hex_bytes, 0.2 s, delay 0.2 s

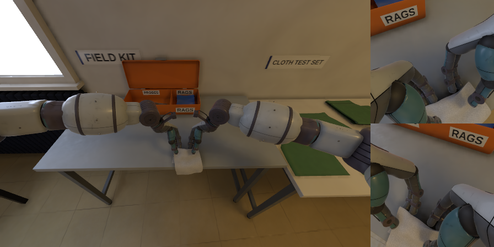R 38 574 394, -30 79 -54, -18 51 84, 29, tips 21 33 153, 30 83 154, 6 83 154. L -42 576 395, 30 81 -51, -17 -48 -86, 28, tips 21 -34 153, 30 -82 155, 6 -82 154. Base. Head 0 45. Camera 1447, 0 71 71, 100 0 0

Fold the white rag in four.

80B84B78B800800800C268008008008008008008008008008067B178D800800800C0A800800800800800800800800800800800800800800
